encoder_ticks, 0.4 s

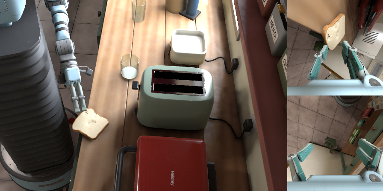R joints 70 0 45 0 -115 0, 551 -213 222, 0 0 -100, 0 100 0, 120. L joints -40 5 127 0 -30 -72, 302 225 46, 84 -1 -54, 53 22 82, 42. Torso joints 443. Camera 1008 210 1059, -55 21 -81, 30 95 4
2842,2048,2563,2048,738,2048,120,1590,2110,3496,2049,1708,1227,42,443

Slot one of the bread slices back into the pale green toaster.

2838,2048,2571,2048,734,2047,120,1636,2155,3338,2118,1884,1277,56,443
